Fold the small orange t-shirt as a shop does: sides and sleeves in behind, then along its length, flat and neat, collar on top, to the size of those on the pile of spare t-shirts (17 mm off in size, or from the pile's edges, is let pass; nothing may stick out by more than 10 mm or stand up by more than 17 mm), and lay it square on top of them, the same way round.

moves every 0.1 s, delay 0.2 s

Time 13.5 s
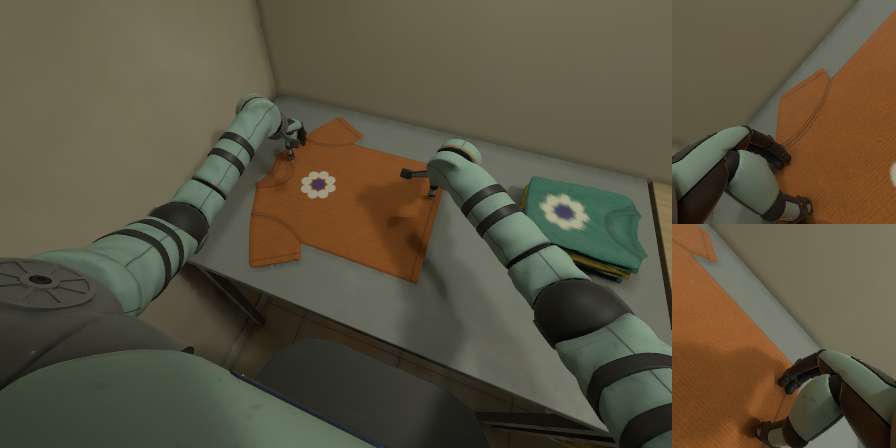C558 R555646366500600500537500593044t513511604i518567605m503567605e570594273 L469646401500600501463501407043t513489605i518433606m504433605e433602311 E522553

Rt501512498i500493499m500496499 L500502499t500491499i499507499m500503499
Rt501520496i499487498m500493498 Lt501484498i499511499m500506499
Rt501522496i499486498m500492499 Lt501480496i499512498m500507499
Rt501515497i500489498m500493499 Lt501482496i500512498m500507499
R500500499t500504500i500495500m500496500 Lt501491498i500507499m500505500
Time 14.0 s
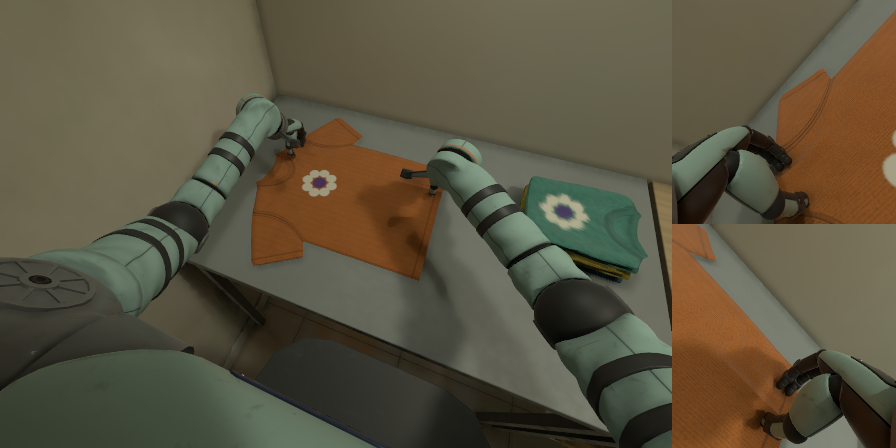C558 R555646366500600500537500593020t513527602i517557604m503561604e570594273 L469646401500600500463500407025t513477603i517442604m504438604e433602311 E522553

Rt500497502i500499501m500497501 L500500498t500500501i500502501
R500500498t499495502i500501501 Lt499504502m499502501
R501501498t499495502 L500501498t499505502i500499501
Ri500501501m500499501
Rt500496501i500501501 L500502499t500503501m500501500
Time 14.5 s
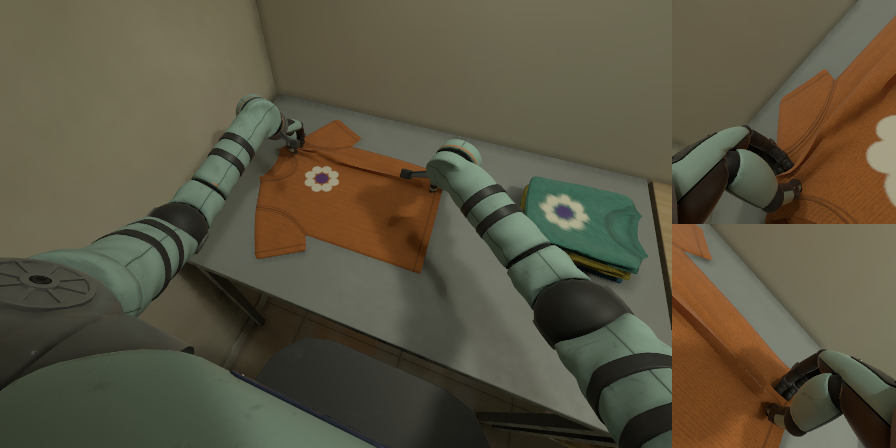C558 R555646366500600500537500593013t513529603i517553604m503556604e570594273 L469646401500600501463501407014t513472603i517447604m503444604e433602311 E522553

L500503499t500503501m500501501
hold
Lt500503501
Rt500498501i500502501 Lt500503501i500498501
Rt499495501i500504501m500502501 L500502498t500506501i501496501m500497501
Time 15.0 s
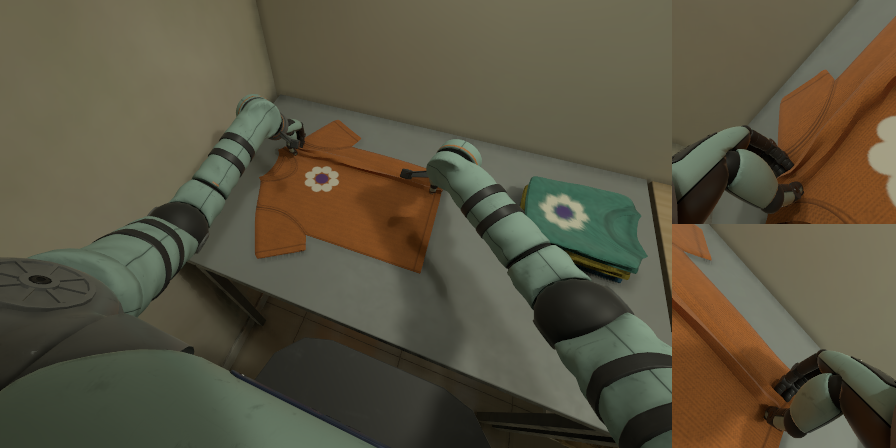C558 R555646366500600500537500593015t513526603i517553605m503555605e570594274 L469646401500600501463501407014t513473603i517447604m503445605e433602311 E522553

Rt499492501i500508501m500505501 Lt499509501i501493501m500494501
Rt500491501i500509501m500507501 Lt500509501i500492501m500493501
Rt500491500i500508500 Lt500509500i500492500m500493500
Rt500493500i501507500m500506500 L500502499t500507500i500493500m500494500
Rt500494500i501506500m500505500 Lt500506500i500494500
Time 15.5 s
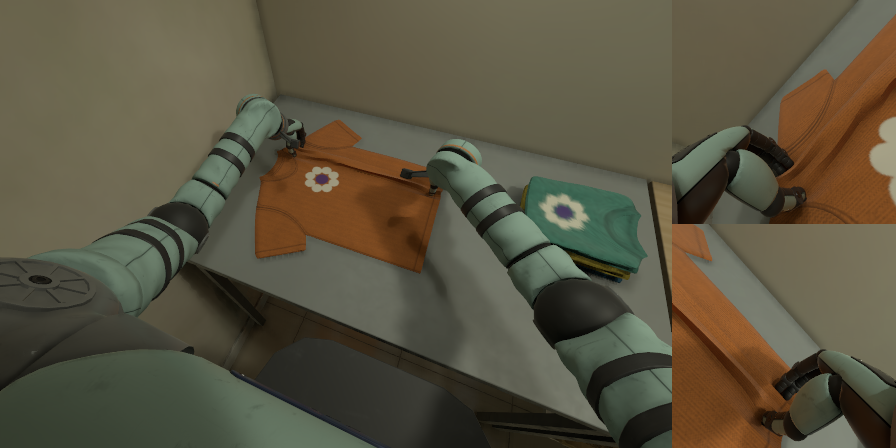C558 R555646366500600500537500593028t513519604i517559605m503560605e570594274 L469646401500600501463501407027t513480604i518441605m503440605e433602311 E522553

Lt500505501
R500501499t500501500i500501500m500501500 Lt500499500i500499500m500499500
Rt501514498i500492499m500496500 L500501499t501486498i500508499m500504499
Rt502527493i499483496m500491498 Lt502472492i500518496m500509498
Rt504536485i499476492m500487496 Lt504464485i499524492m500513496
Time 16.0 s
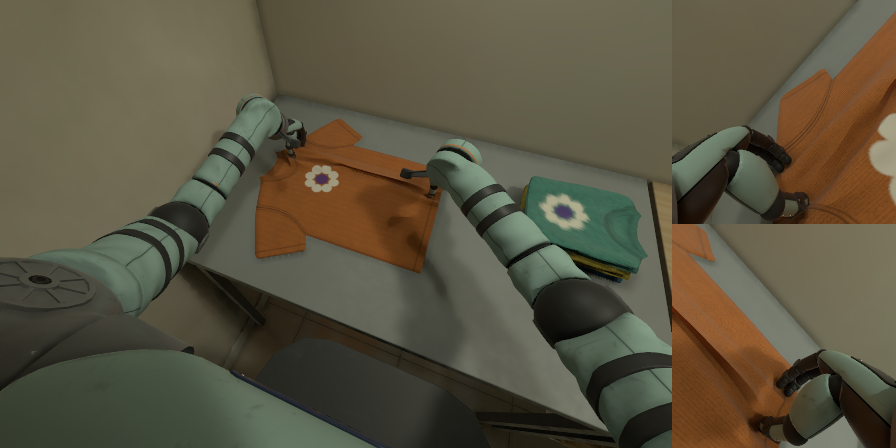C558 R555646366500600500537500593032t513518604i518562605m503563605e570594274 L469646401500600500463500407032t513482604i518438605m503437605e433602311 E522553

R501501498t503528487i499481493m500488496 Lt503473487i499519493m500511497
Rt502514494i500489497m500493499 L500500498t501488495i500510497m500507499
R501500498t501506499i500493499m500498502 Lt501494499i500507499m500502501
Rt500501501i500496500m500501502 Lt500500501i501503500m500500501
Rt500499501i500497500 Lt500503502i500502500m500499501
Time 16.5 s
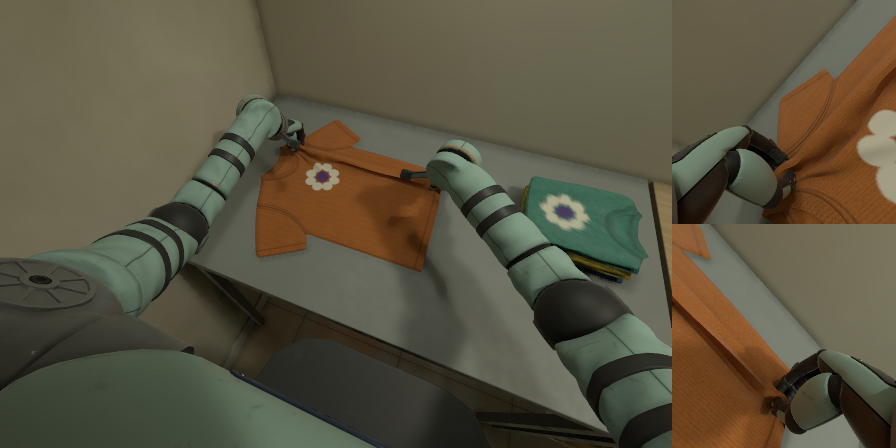C558 R555646366500600500537500593002t514537600i518551603m503551603e570594273 L469646401500600501463501407000t514462600i517450603m503449603e433602311 E522553

Rt499498501i500498500m500500501 L500502499t499504502i500501500m500500501
R500502498t499497501i500499500m500501501 Lt499505502i500500501m500499501
Rt499496502i500500501 Lt499505502i500498501
Lt500505502m500498501
R501502499t500495502i500502501m500502501 Lt500507502i500497501m500497501
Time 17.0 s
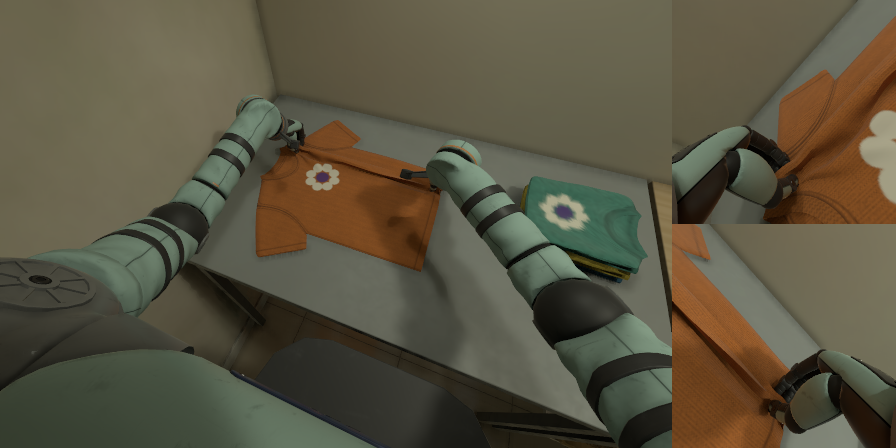C558 R555646366500600501537500593006t513533602i518551604m503551604e570594274 L469646401500600501463501407004t513466602i517450604m503448604e433602311 E522553

R501502499t500492501i500504500m500504501 L500502499t500510502i500495501m500496501
Rt500491501i500506501m500505501 Lt499511502i500494501m500496501
Rt499491501m500505501 Lt499511502i500494501m500496501
Rt499491501i500505501m500505501 Lt499511502i501494501m500496501
R501501499t499495501i500503501m500502501 Lt500503501i500497501m500498501
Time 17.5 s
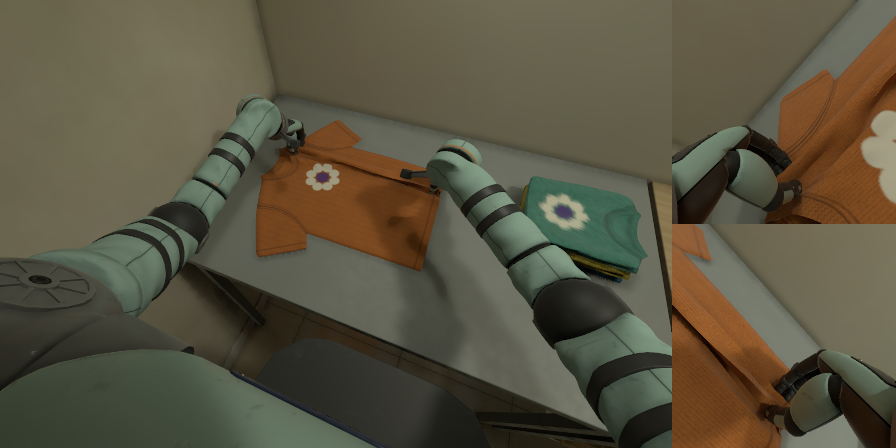C558 R555646366500600500537500593016t513526604i517554605m503555604e570594274 L469646401500600501463501407014t513472603i517446604m503445604e433602311 E522553

Rt500497501m500502501 Lt501495500i500503500m500502500
R501502499t501507499i500497499m500499500 Lt501486497i500509498m500505499
Rt501516496i500491498m500496499 L500502499t502479493i500514496m500507498
Rt503525491i500485495m500492497 L500502499t503477490i499515494m500508497
Rt504531484i499480491m501489496 Lt502486494i499510497
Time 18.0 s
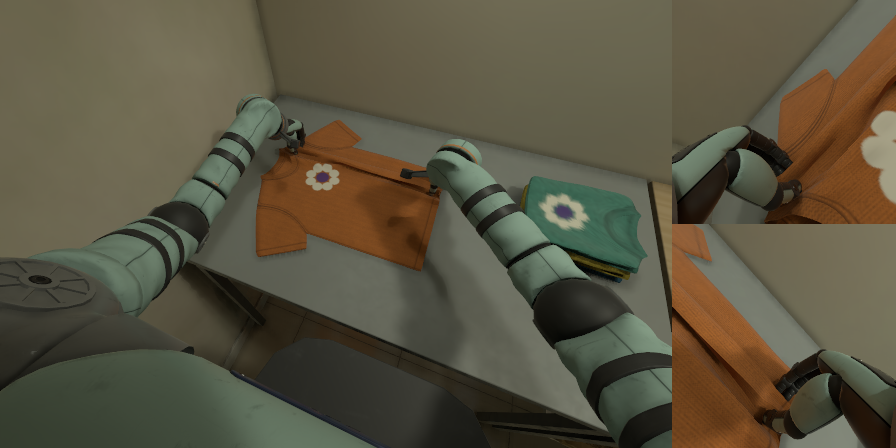C558 R555646366500600500537500593014t513527603i517553604m503555604e570594274 L469646401500600500463500407002t513464602i518451603m503448604e433602311 E522553

R500501498t504526485i499481491m501490496 Lt502485493i499511496m501505499
R500501498t504525486
Rt505525485i502481491 Lt503479488i500516493m501507498
Rt504526485i500480491m500492497 Lt503479489
Rm500491497 L500502499t504475485i499519491m500509496
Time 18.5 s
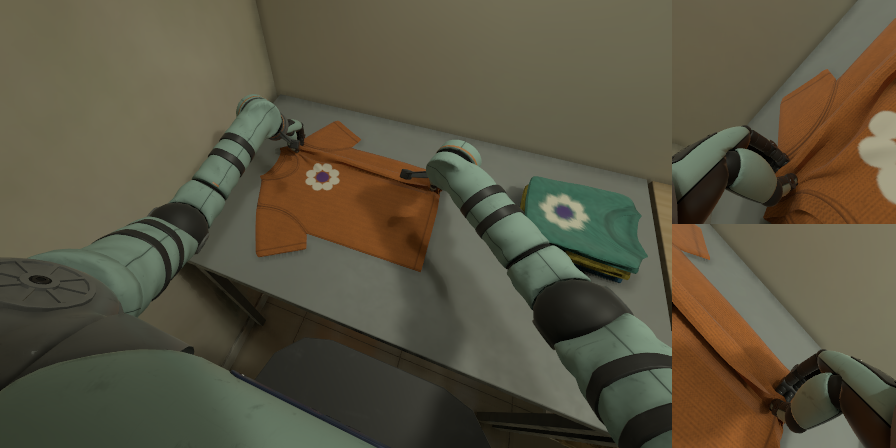C558 R555646366500600500537500593001t513536601i517549603m504549603e570594273 L469646401500600501463501407000t513463601i518451604m504451603e433602311 E522553

Ri500479491 L500502499t503474484i497519491m500509496
R501502499t504527484i499479490m500490496 Lt503473484i496520491m500509496
Rt504528484i499478490 Li498520490m500509496
R500501499t504529483i499478489 Lt504473483i498521490
Rm500490496 Lm500510495
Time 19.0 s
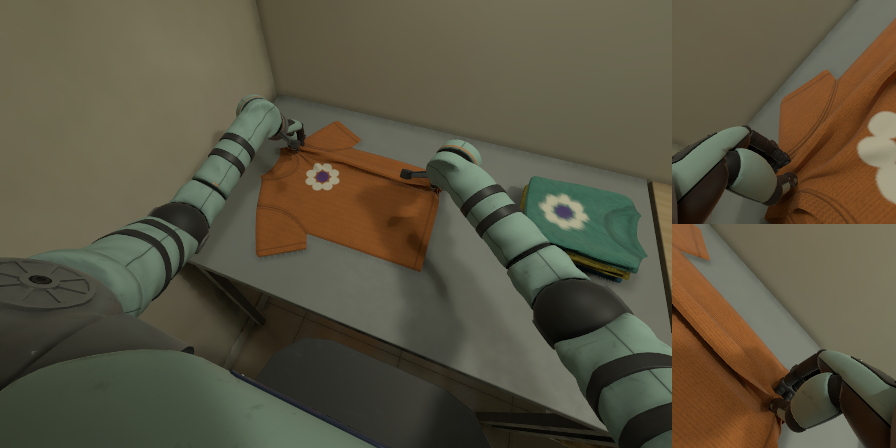C558 R555646366500600501537500593000t514535602i518548604m504548604e570594274 L469646401500600501463501407000t514462602i518452604m504453604e433602311 E522553

Rt504530482i499477488m500489495 Li498522489
Lt504472482
hold
R501501499
hold
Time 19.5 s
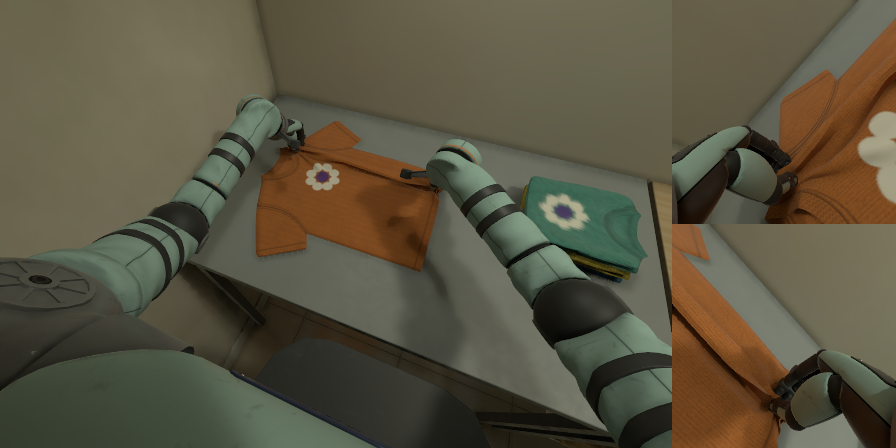C558 R555646366500600500537500593000t513535602i517548605m504548604e570594274 L469646401500600501463501407000t513462602i518452604m504453604e433602311 E522553

hold
hold
R501497499 L500499499
R501493499 L500495499
R501487500501500499500 L500488500
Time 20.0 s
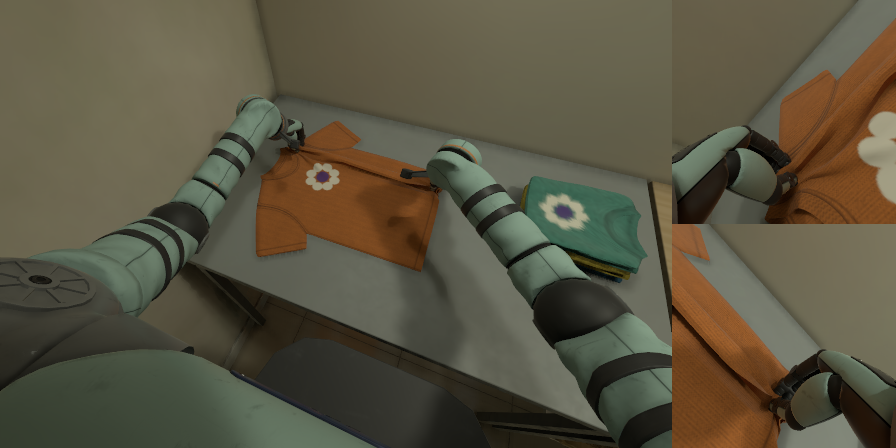C558 R555646366500600500537500593000t513535602i517548605m504548604e570594274 L469646401500600500463501407000t513462602i518452604m504453604e433602311 E522553

R501481499 L500481500501500500500
R502476498503501499500 L501476499503500499500
R504474499504501498500 L502474499504500499500
R504474500504500498500 L504473501504500499500
R504474501504500499500 L505473502504500498500
